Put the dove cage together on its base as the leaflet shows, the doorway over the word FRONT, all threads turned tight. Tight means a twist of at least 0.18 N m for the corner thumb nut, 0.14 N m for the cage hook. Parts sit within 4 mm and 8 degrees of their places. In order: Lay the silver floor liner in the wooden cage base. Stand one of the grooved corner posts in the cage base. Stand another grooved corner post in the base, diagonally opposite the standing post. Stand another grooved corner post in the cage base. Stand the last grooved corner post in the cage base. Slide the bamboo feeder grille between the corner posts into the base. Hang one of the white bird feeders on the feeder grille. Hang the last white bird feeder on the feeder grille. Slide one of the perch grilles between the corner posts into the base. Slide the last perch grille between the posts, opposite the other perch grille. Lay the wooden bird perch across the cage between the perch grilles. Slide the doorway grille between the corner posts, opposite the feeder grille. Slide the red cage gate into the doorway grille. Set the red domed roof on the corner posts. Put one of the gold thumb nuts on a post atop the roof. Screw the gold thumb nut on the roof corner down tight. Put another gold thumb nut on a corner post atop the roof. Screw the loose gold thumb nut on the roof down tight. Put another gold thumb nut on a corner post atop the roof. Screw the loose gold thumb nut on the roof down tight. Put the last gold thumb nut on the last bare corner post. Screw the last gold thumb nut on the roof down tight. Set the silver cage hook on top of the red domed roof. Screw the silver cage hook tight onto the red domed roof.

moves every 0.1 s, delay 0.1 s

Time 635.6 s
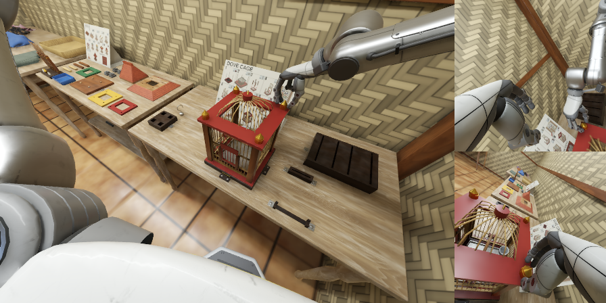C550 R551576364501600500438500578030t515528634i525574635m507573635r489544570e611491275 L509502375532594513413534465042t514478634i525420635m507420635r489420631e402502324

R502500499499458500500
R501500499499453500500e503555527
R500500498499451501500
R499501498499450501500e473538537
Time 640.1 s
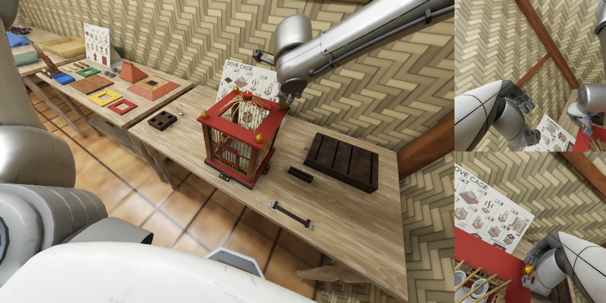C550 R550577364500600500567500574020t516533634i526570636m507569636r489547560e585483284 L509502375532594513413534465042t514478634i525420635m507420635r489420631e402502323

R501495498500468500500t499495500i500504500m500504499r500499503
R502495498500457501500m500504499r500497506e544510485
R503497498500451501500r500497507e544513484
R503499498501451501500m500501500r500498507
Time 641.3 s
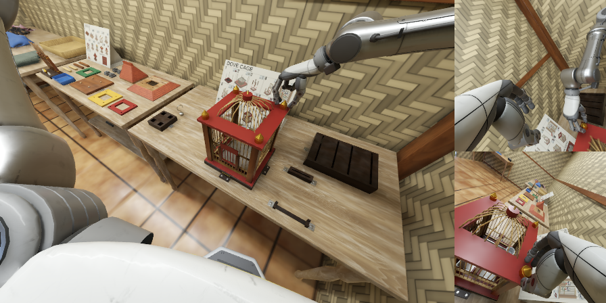C550 R551576364501600501421500561030t515528634i526574636m507574635r489543571e618504278 L509502375532594513413534465042t514478634i525420635m507420635r489420631e402502324

R499500499499451500500
R498501499499451500500
R499504499499456500500e464526535
R500505498499463500500e464517529
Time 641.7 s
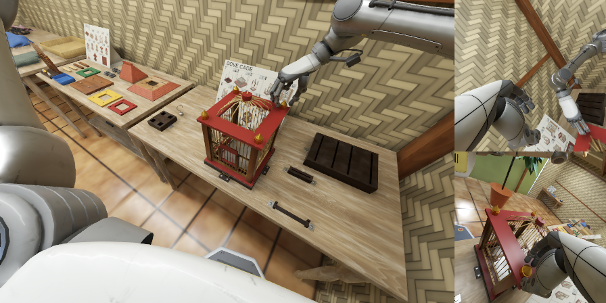C550 R551576364500600501400500494030t515528634i526574636m507574635r489543571e614523290 L509502375531594513413534465042t514478634i525420635m507420635r489420631e401502323

R500503498499477499500
hold
Rm500500501
R501499497499500499500
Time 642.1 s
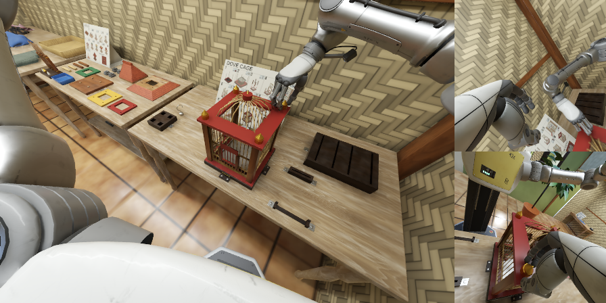C550 R551577364499600501409499459030t515528634i526574636m506573635r489543571e606527297 L509502374532594513413534465042t514478634i525420635m507420635r489420631e402502323

R500499498
Rm501501500
hold
hold
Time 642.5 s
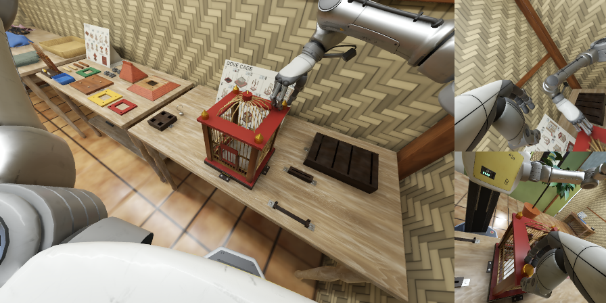C550 R551577364500600500409500459029t515528634i526574636m507573635r489543571e605527298 L509502375532594513413534465042t514478634i525420635m507420635r489420631e402502323

R500499498500501500500t500502500i499497500m500497500
R500499498500502500500t501505500i499494500m500495500
R501500498501504500500t501508500
R501500498501506500500t501504500i500494500m500495500
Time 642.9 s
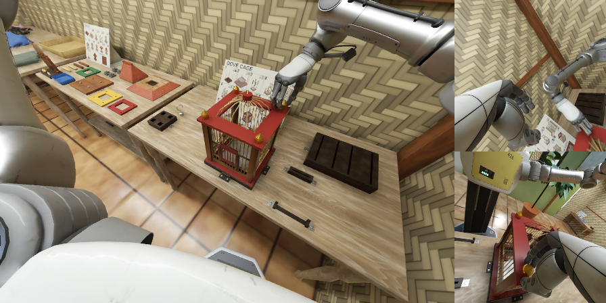C550 R550577364500600500408500460025t515530634i525571636m507570635r489543571e605527298 L509502375532594513413534465042t514478634i525420635m507420635r489420631e402502323

R501499498500511500500t500499500i500497500m500498500
R501499498500519500500t501511497i499494498m499495498r500500499
R501499498500532500500t502523492i498489496m499490495r500500497e524487479
R502499498500544500500t503531488i498486494m499486493
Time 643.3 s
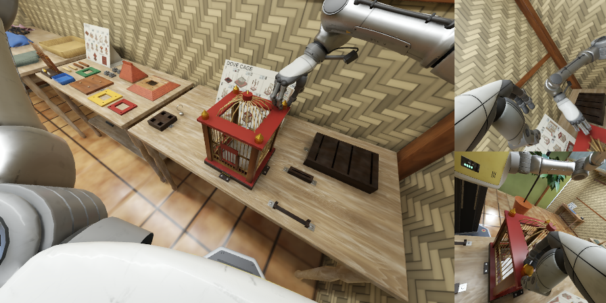C550 R551578364500600500403500477020t515531634i525567636m507568635r489543571e610526294 L509502375532594513413534465042t514478634i525420635m507420635r489420631e402502323

R501498498501549500500t503530488r500500497e524469469
R501498498502549501500t503530488i498485494m499485493r500500497e513459471
R500498497502545501500t503530488m499486494r500500497
R499498498501541501500t503529489r500500497e484448482
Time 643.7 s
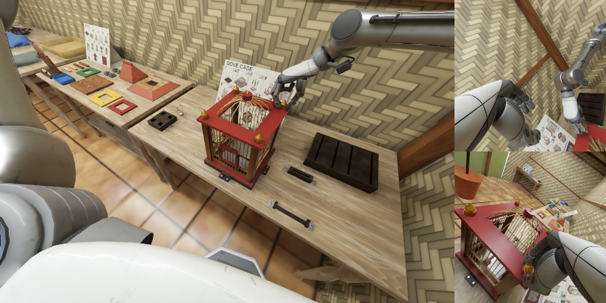C550 R551578364501600499411501545016t516534633i526566635m506566634r489544567e619512282 L509502375532594513413534465042t514478634i525420635m507420635r489420631e401502323

R499498498501537500500t502528489r500501497
R499498497501533500500t502527490i496486495m500488495r500501497
R499498497501532500500t502525490m501489495e484481497
R499498497500533500500t502523492i497487496m501490496r500501498
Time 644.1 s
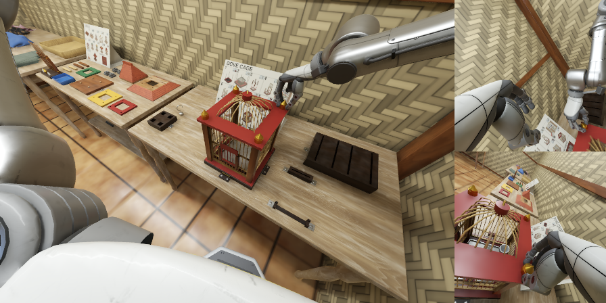C550 R551578364500600500449501586015t516534633i527566635m506565634r489544563e609490275 L509502375532594513413534465042t514478634i525420635m507420635r489420631e402502323

R499498498501539500500t501522492
R498498498501545500500t501521492r500501499
R497498499501549500500t501520493m500491496r500501499
R497498499500550500500t501520494i496487496e455489520
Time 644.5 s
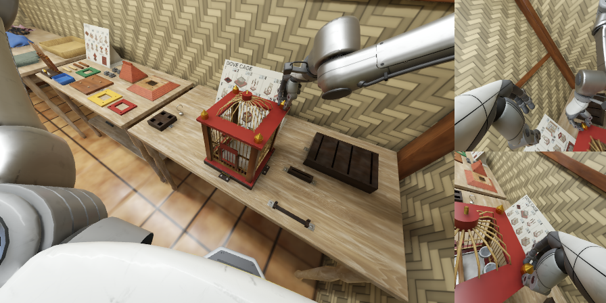C550 R551578364500600500504500600015t516535633i527567635m507566635r489545561e605489277 L509502375531594513413534465042t514478634i525420635m507420635r489420631e401502323

R498498499500545500500t501520494i496488496
R498498499500537499500t501520493
R498498499500524499500t501519493m500492496
Rt501518494i497488496
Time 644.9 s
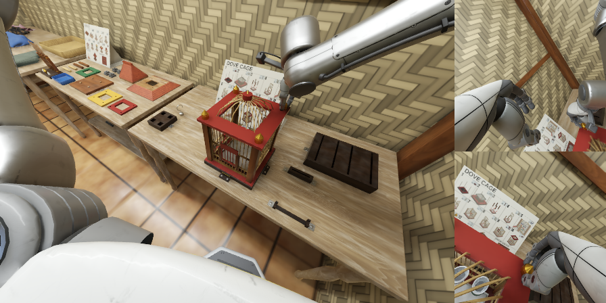C550 R551578364499600500565500576016t516534634i526567636m506566635r489546560e589485284 L509502375532594513413534465042t514478634i525420635m507420635r489420631e402502323

Rt501519493
Rt501519493i497487495m500491496
Rt501518494i498488496
Rt500508498i499495499m500496499
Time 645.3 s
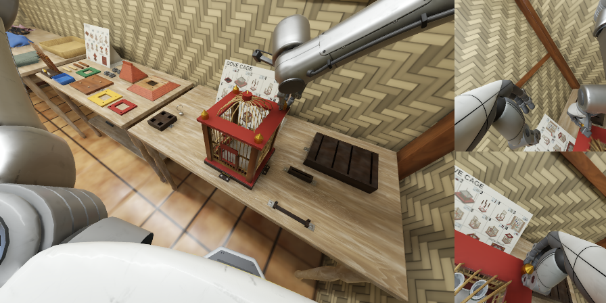C550 R550578364500600500571500570016t516535634i526567636m506566635r489546560e586485285 L509502375531594513413534465042t514478634i525420635m507420635r489420631e402502323

R499498499500499500500t500499500i500500501m501500500
R499498499500497500500i500501500m500501500
R500498499500495500500t500499500
R500498499500490500500t500499500i499501499m500500499e507500497
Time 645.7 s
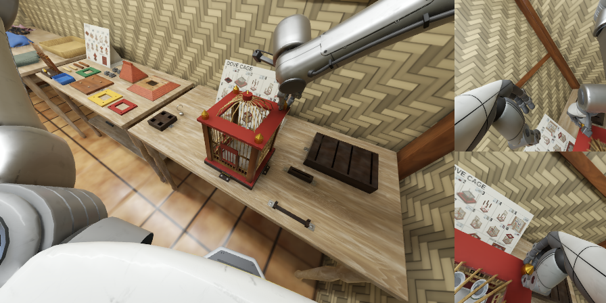C550 R550578364500600500569500572019t516533634i527569636m506568636r489546560e586485285 L509502375532594513413534465042t514478634i525420635m507420635r489420631e402502323

R500496499500484500500t500498500i499502500m500501500
R501495499500472500500t499495500i499506500m500505500r500499502
R501495498500459501500i500505500m501505499r500499505e541509485
R503497498500453501500r500499506e543512483
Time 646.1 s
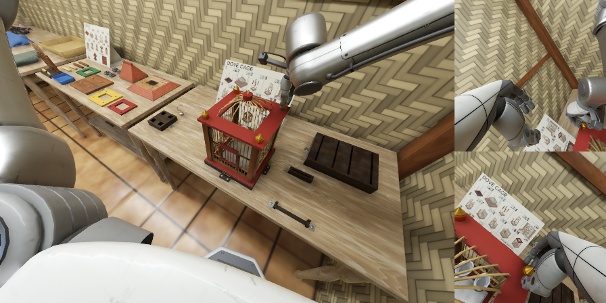C550 R550576364501600499541500591027t515529634i526573636m506572635r489546561e593485282 L509502375532594513413534465042t514478634i525420635m507420635r489420631e402502323

R503498498500451501500i500500499m501501500r500499506
R502499499501454501500i500499500r500499505e528511489
R501499499501459502500r500499504
R501498499500463501500r500499503
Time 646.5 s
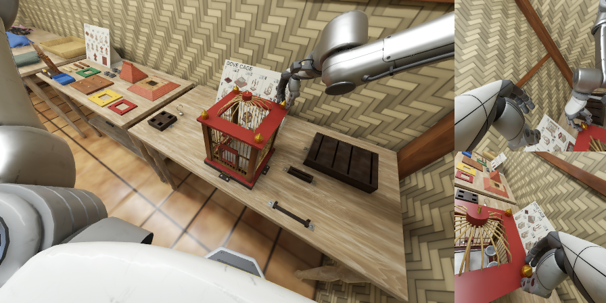C550 R550576364501600500472501596030t515528634i526574636m507574635r489544569e608489276 L509502375531594513413534465042t514478634i525420635m507420635r489420631e401502324

R501498500500468501500
R501499500500467501500
R501500499500464500500
R502500499500459500500
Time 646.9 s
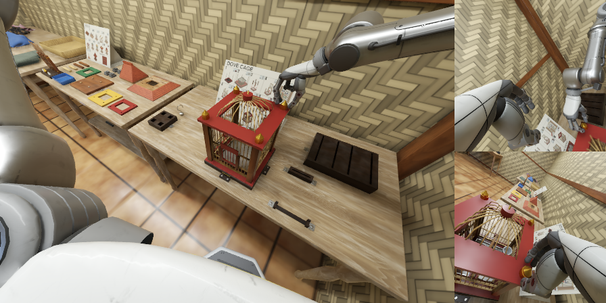C550 R551576364501600500428500570030t515527634i526573636m507574635r489543571e615497276 L509502375532594513413534465042t514478634i525420635m507420635r489420631e402502324

R501499499499454500500
R500500498499452501500e488546533
R499501499499451501500
R499502499499454500500
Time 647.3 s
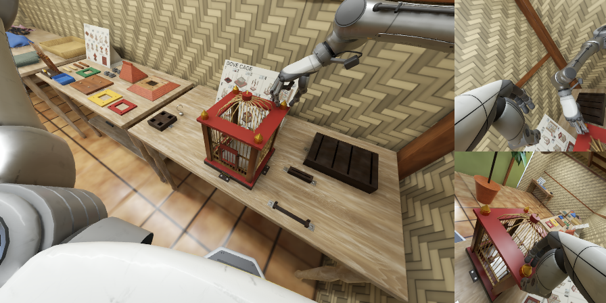C550 R551576364500600501400500509030t515527634i526573636m507574635r489543571e618518286 L509502375531594513413534465042t514478634i525420635m507420635r489420631e401502323

R500505498498461499500e463521531
R500504498498473499500e469511522
R500501498499488499500
hold
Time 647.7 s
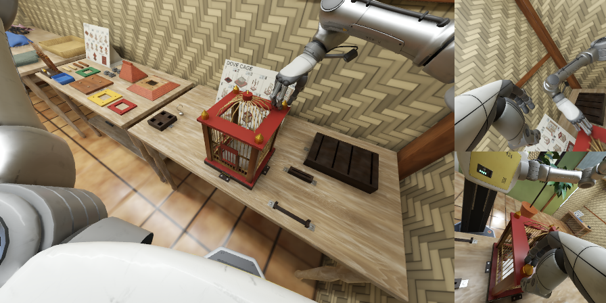C550 R551577364499600500408499460030t515527634i526573636m507573635r489543571e606527297 L509502375532594513413534465042t514478634i525420635m507420635r489420631e402502323

hold
hold
R500499499500501499500t500503500i500495499m500497500
R500499499500502499500t501506500i500494499m500494500
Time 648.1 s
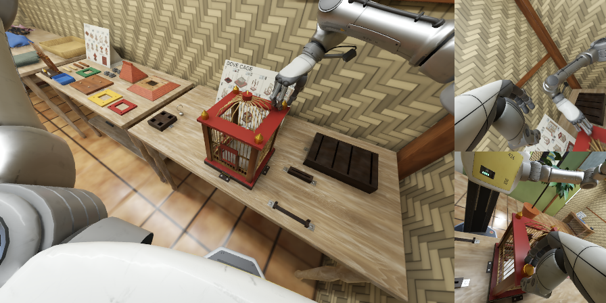C550 R551578364499600500408499460029t515528634i526573636m507573635r489543571e605527298 L509502375532594513413534465042t514478634i525420635m507420635r489420631e401502323

R501499499500504500500t501509501i500494500m500496501
R501499498500506500500t501503500i500496500m500496500
R501499498501511500500t500500499i499500500
R501500498501519500500t501511496i499495498m499495498r500500499
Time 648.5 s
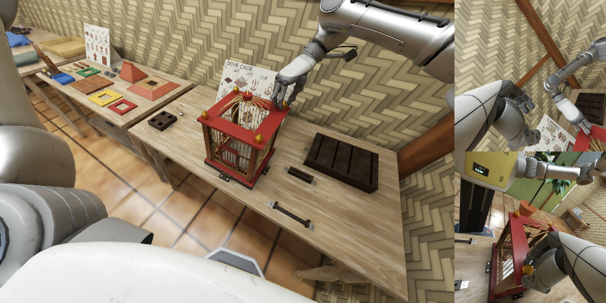C550 R551578364500600500406500467020t515532635i526568636m507568636r489543571e606527297 L509502375532594513413534465042t514478634i525420635m507420635r489420631e401502323

R501500498500533500500t502523492i498490496m499490495r500500497e524488480
R501499497500544500500t503532488i498485495m499486494
R501498497501549500500t503531488i498485495r500500497e524469469
R500498497501549501500t503530488r500500497e512458471
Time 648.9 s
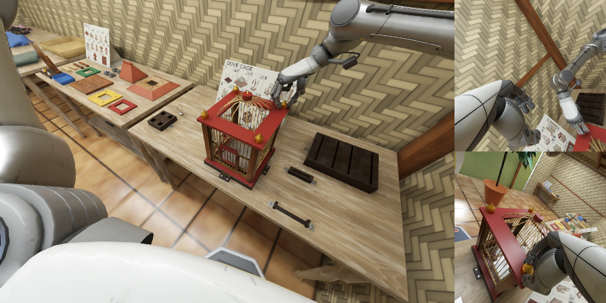C550 R551578364501600499402502519016t516534634i526568635m506566635r489543568e616521288 L509502375532594513413534465042t514478634i525420635m507420635r489420631e401502323

R499498496501545501500t503529488i497484494r500500497
R499499497501541501500t502528489i497485495m500489495r500500497
R498499497501537500500t502526490r500501497e470447487
R498498497501532500500t502525490i497486495m500491495r500501497
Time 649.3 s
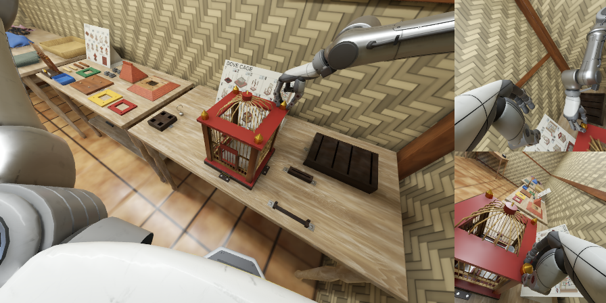C550 R551578364500600499435501576016t516535634i526568635m506565635r489543564e616501278 L509502375531594513413534465042t514478634i525420635m507420635r489420631e401502323

R498499497501532500500t502524491m500491496r500501497e481478498
R498499497501534500500t501523491i497487495m500492496r500501498
R498499497501539500500t501523492i498487496
R498499498501546500500t501523491r500502499
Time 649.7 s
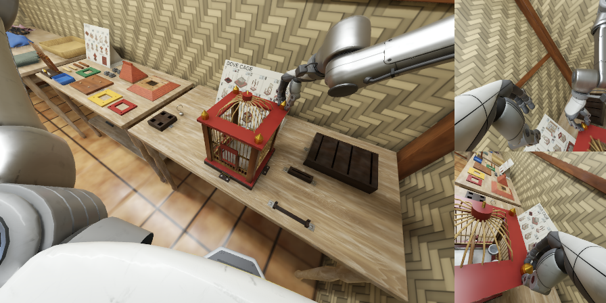C550 R551578364500600499480501598016t516535634i525568635m506566635r489545561e608489275 L509502375531594513413534465042t514478634i525420635m507420635r489420631e401502323

R497498499501549500500t501524491i498486495m500490496e465492517
R497498499500549499500t501524491
R497498500500544499500t501524491
R497498500500537499500t501524491e459496517
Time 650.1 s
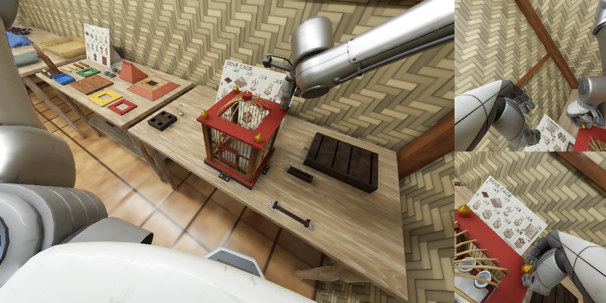C550 R551578364499600499549501587016t516535634i526568635m507566635r489547560e595485281 L509502375531594513413534465042t514478634i525420635m507420635r489420631e402502324

R498498500500523499500t501524491
Rt501524491
R499498499t501524491
Rt501524491
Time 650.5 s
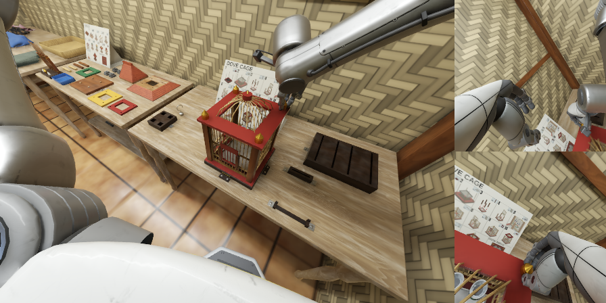C550 R551578364500600500571500570016t516535634i526568635m507566635r489547560e585484285 L509502375532594513413534465042t514478634i525420635m507420635r489420631e402502324

Rt500521493i498488496m500492497
Rt500509498i499495499m500496499
R499498500500499500500t500499500i500501500m500500499
R499498500500497500500m500501500
R499499499501494500500i500501500
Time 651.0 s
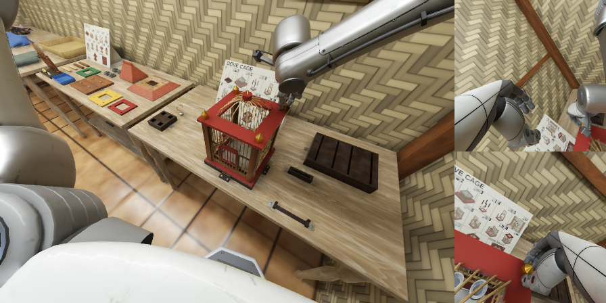C550 R551578364500600499570500571020t516533634i526569635m507568635r489547560e585484285 L509502375532594513413534465042t514478634i525420635m507420635r489420631e402502324

R500497498501489500500t500500499i500501500m500501500
R501496498500483500500t500499500i500502500m500501500
R501495499500471501500t499496500i500504500m500504499e528504490
R501496498500459501500e539508485
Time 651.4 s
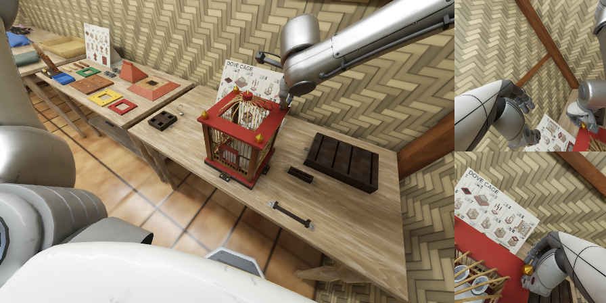C550 R550577364501600500553500585023t516532634i526571635m507570635r489547560e590484283 L509502375532594513413534465042t514478634i525420635m507420635r489420631e402502323

R502497498500453501500i500501500e543513484
R503499498500451501500r500498504
R502499499500455501500m500501501r500497507
R501499499500460501500t500499500r500497507e513505494
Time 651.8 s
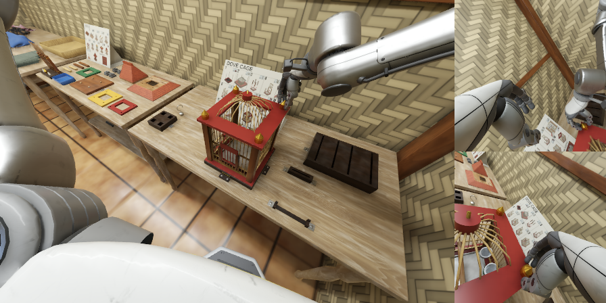C550 R550576364501600499486501599028t515529634i526573635m507573635r489545563e605488277 L509502375532594513413534465042t514478634i525420635m507420635r489420631e401502324

R501499499500464501500i500501500r500499506
R501498500501468501500r500500504
R501499500500468501500
R502500499500464501500
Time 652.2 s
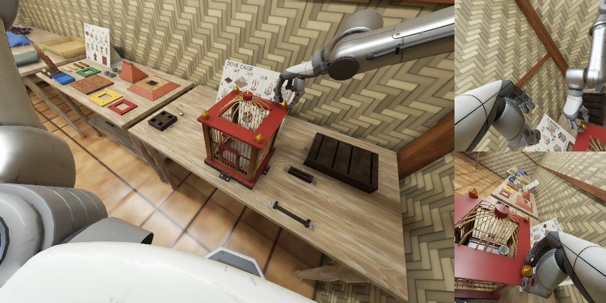C550 R551576364501600500438500579030t515528634i526574635m507574635r489543570e612492275 L509502375532594513413534465042t514478634i525420635m507420635r489420631e402502324

R502500498499458500500r500500501
R501499499499454500500e502553528
R499500499499451501500
R498501499499451500500e474538536
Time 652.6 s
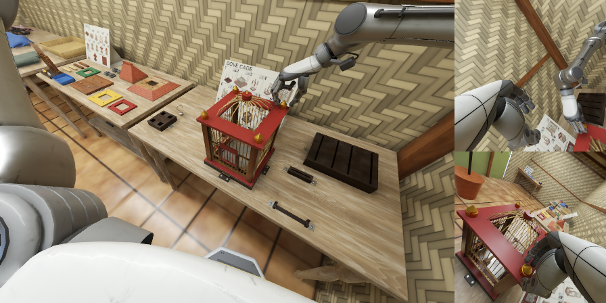C550 R551576364500600501403500526030t515528634i526574635m507574635r489543571e619514283 L509502375531594513413534465042t514478634i525420635m507420635r489420631e401502323

R499503498499455500500
R500504498499462500500
R500505498498475499500e471513521
R500502498499489499500e483504511
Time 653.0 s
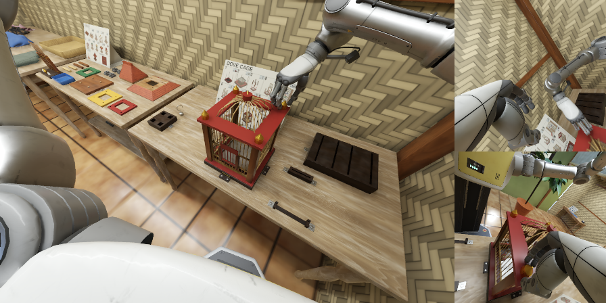C550 R551577364498600501406499465030t515528634i526574635m507574635r489543571e609527295 L509502375532594513413534465042t514478634i525420635m507420635r489420631e402502323

hold
hold
Rt500499500m500499500
R501499499500501499500t500502501i500496500m500496500
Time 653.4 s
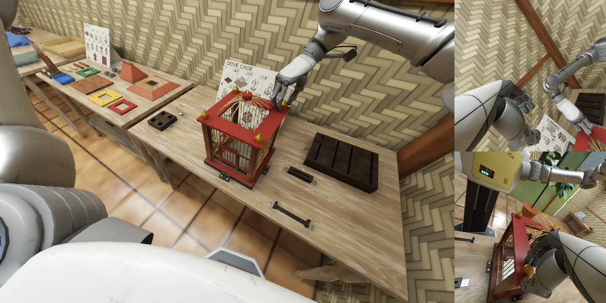C550 R551577364499600500408499460030t515528634i526574635m507573635r489543571e606527297 L509502374532594513413534465042t514478634i525420635m507420635r489420631e401502323

R501499499500502499500t501506501i500493500m500495500
R500499498500504500500t501509500i500495500m500495500
R500499498500506500500t501505500i500495500m500498500
R501499498500512500500t500501500i499499500
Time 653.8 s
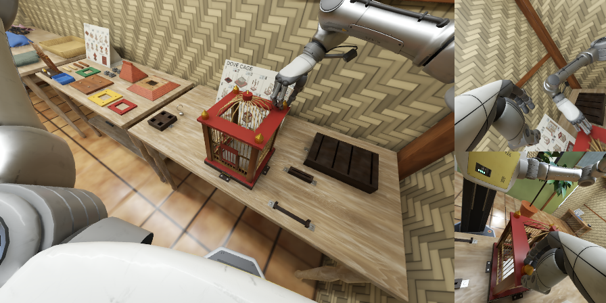C550 R551577364500600500407500464020t516532635i526569636m507568636r489543571e606527297 L509502375532594513413534465042t514478634i525420635m507420635r489420631e402502323

R501499498500519500500t501513496i499494498m500494497r500500498
R501500498500532500500t502524491i498489496m499489495r500500497e523487480
R501499498501543500500t503528489i498486495m499487494r500500497
R501499497501549500500t502526490m499489495r500500497e523468469
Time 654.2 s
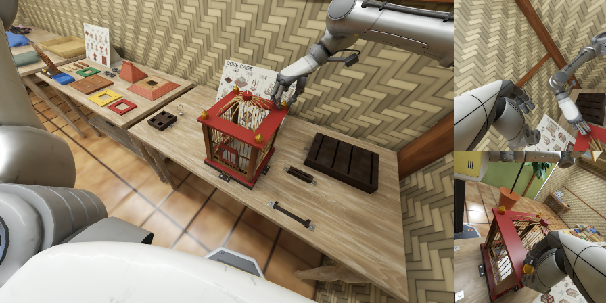C550 R551578364501600499400501502016t516535634i526568635m506567635r489544569e613523291 L509502375532594513413534465042t514478634i525420635m507420635r489420631e401502323

R500499497501549501500t502526490i497485495m500488495r500500497
R500498498501546501500t502526490r500500497e496450476
R499498498501542501500t502525490r500500497
R499498498501537500500t502525490i497486495r500501497
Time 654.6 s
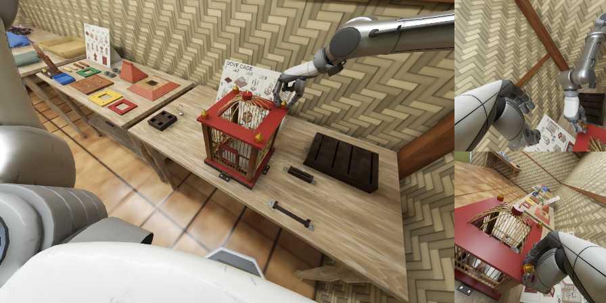C550 R551578364500600499425501566016t516535634i527567635m506567635r489544565e618505279 L509502375531594513413534465042t514478634i525420635m507420635r489420631e401502324

R500498498501532500500t502524491m500489496r500501497
R500499497501532500500t502523492i497487496e481479498
R500499497500533500500t501523492r500501498
R500499498500538500500t501522492i497488496
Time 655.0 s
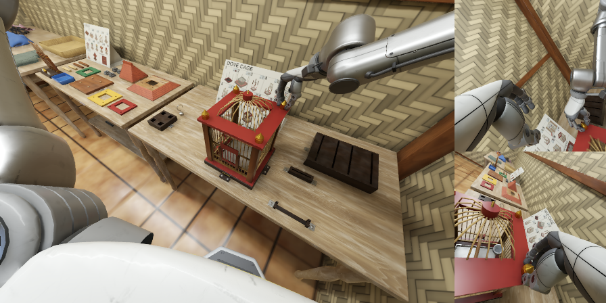C550 R551578364500600499473501596016t516535634i526568636m507567635r489545562e607488275 L509502375532594513413534465042t514478634i525420635m507420635r489420631e402502323

R499499498501545499500t501521493m500489496r499501499
R499499498501549499500t501520493m500490496r499501499e465492517
R499499499500550499500t501519493
R500498499500544499500t501519493
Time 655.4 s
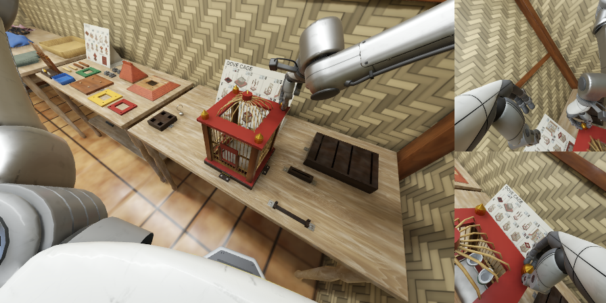C550 R550578364499600500534500594016t516535634i526568636m507567635r489546560e599486279 L509502375531594513413534465042t514478634i525420635m507420635r489420631e402502323

R500498499500536499500t501519493i498488496m499491496e461496516
R500498498500522499500t501520493
R500498498499509499500t501521493m500491496
Rt501522493i497488496m500490496
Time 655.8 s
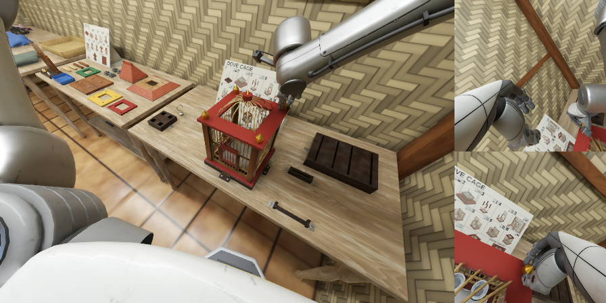C550 R550578364500600500571500571016t516535634i526567635m506567635r488546560e585483284 L509502375532594513413534465042t514478634i525420635m507420635r489420631e402502323

R501498498500500500500t501522493
Rt501521493
Rt500518494i498489497m500492497
R500498498500499500500t500508498i499495499m500496499
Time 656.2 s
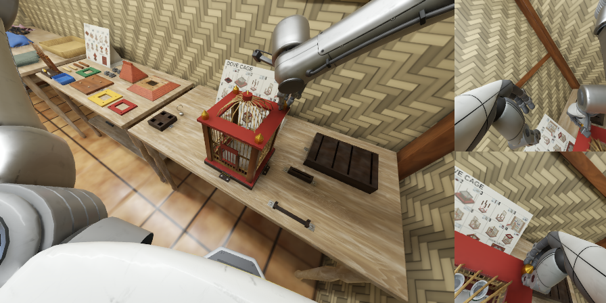C550 R550578364500600500571500570016t516535634i526567636m506567635r488546560e584483285 L509502375532594513413534465042t514478634i525420635m507420635r489420631e402502323

Rt500499500i500500499m501500500
R501499498500497500500i500500499m500500499
R501499498500494500500t500499500i500501500m500501500
R500498498500489500500m500501500
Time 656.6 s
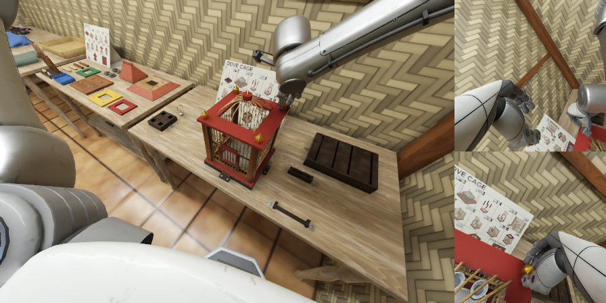C550 R550578364500600500569500573020t516533634i527569635m507568635r488546560e584483285 L509502375532594513413534465042t514478634i525420635m507420635r489420631e402502323

R501496498500483500500t500498500i500502500m500502500
R501495499500471500500t499495499i499505499m500505499r500499502e528504489
R501495499500459501500t499495500i499504500m500505499r500499506e539508485
R502496498500453501500e543512484
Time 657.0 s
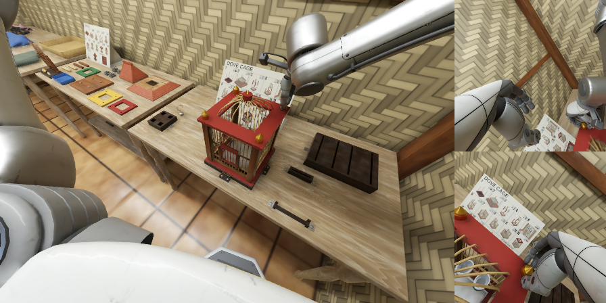C550 R550576364501600499539500592027t515530634i526573635m506572635r488546561e592484281 L509502375532594513413534465042t514478634i525420635m507420635r489420631e402502323

R503498497500452501500m500501500r501499506e538514486
R502499498500456501500i500499500r501499505
R501499500501461502500r500499504
R500499500501465502500m500499501r500499503e516515500
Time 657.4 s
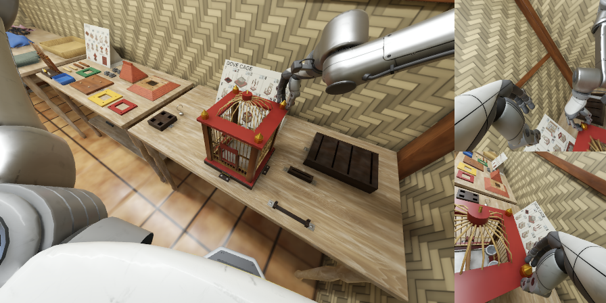C550 R550576364501600499472501596031t515527634i526574636m506575635r489544569e606488275 L509502375531594513413534465042t514478634i525420635m507420635r489420631e401502324

R501499499500469501500
R501499499500469501500m500499500
R501499499500465500500
R502500499499460500500
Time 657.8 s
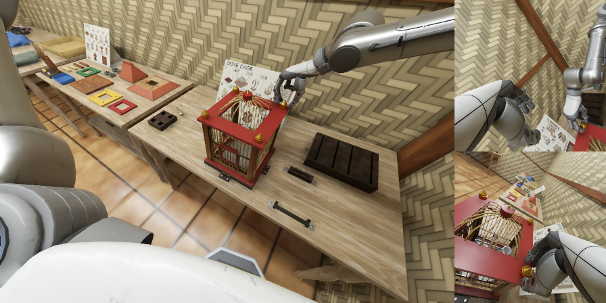C550 R551576364501600501430500572030t515527634i526574636m506573635r489543571e615496276 L509502375532594513413534465042t514478634i525420635m507420635r489420631e402502324

R501500499499455500500
R500500499499452501500e490547532
R499501499499451500500
R498502499499454500500
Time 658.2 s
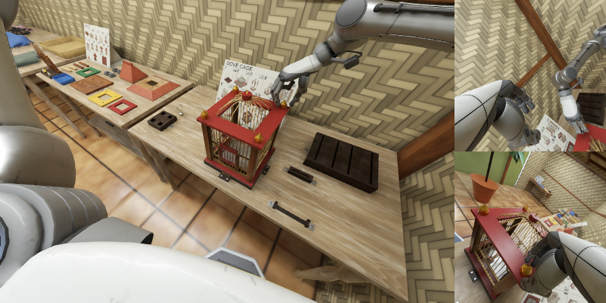C550 R551576364500600501401500511030t515527634i526573636m506573635r489543571e618518285 L509502375531594513413534465042t514478634i525420635m507420635r489420631e401502323

R499504498498461500500e465522530
R500504498498473499500e470512522
R500502498499488499500e483506512
R501500498
